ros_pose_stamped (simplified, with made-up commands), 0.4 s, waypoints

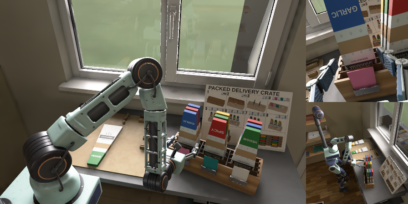R 393 -358 155, 94 -25 -24, -26 -97 0, 97. Base. Camera -342 -384 846, 82 18 -55, 21 -98 -1
pose: {position: {x: 0.3933, y: -0.3582, z: 0.1553}, orientation: {x: 0.779, y: -0.102, z: 0.613, w: 0.083}}
gripper: {position: 0.0968}
base: {forward: 0.0000, left: 0.0000, turn_left: 0.000}

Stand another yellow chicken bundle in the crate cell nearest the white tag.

pose: {position: {x: 0.3786, y: -0.2897, z: 0.2053}, orientation: {x: 0.819, y: 0.083, z: 0.565, w: 0.047}}
base: {forward: -0.0007, left: 0.0000, turn_left: 0.000}
